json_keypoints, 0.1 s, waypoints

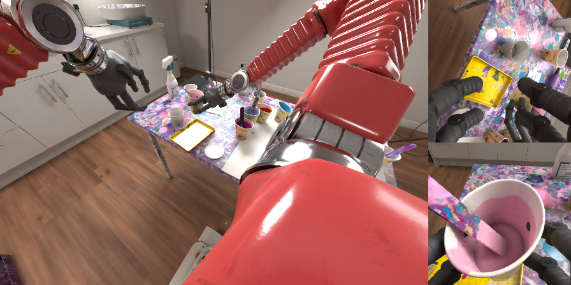R 466 -487 153, 82 9 -56, 12 -99 1, 53, tips 18 -34 146, 18 35 147, -18 30 146, -18 -32 146. L 499 -267 283, 26 -50 -83, 38 -74 56, 33, tips 18 25 147, 18 -25 146, -18 -25 147, -18 25 147. Camera 103 -66 506, 36 -56 -74, -84 -54 0
{"right": {"points": [367.6, -497.8, 220.3, 462.0, -450.6, 152.6, 470.5, -522.7, 153.2], "thumb": [18.2, -33.8, 146.2], "index": [18.4, 34.8, 146.7], "middle": [-18.4, 30.1, 146.3], "ring": [-18.4, -32.2, 146.5]}, "left": {"points": [467.9, -207.2, 382.1, 508.7, -286.6, 297.6, 488.5, -247.2, 267.7], "thumb": [18.4, 24.9, 146.8], "index": [18.4, -24.6, 146.5], "middle": [-18.4, -24.5, 146.6], "ring": [-18.4, 24.6, 146.8]}}

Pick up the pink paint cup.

{"right": {"points": [385.3, -482.0, 223.0, 472.6, -426.8, 155.2, 488.7, -483.5, 155.3], "thumb": [18.3, -24.2, 144.3], "index": [18.4, 17.2, 143.1], "middle": [-18.4, 17.7, 143.4], "ring": [-18.4, -16.8, 143.5]}, "left": {"points": [468.3, -207.5, 382.1, 508.9, -286.9, 297.5, 488.9, -247.7, 267.8], "thumb": [18.4, 25.2, 147.0], "index": [18.4, -25.1, 146.8], "middle": [-18.4, -25.1, 146.8], "ring": [-18.4, 24.9, 146.9]}}
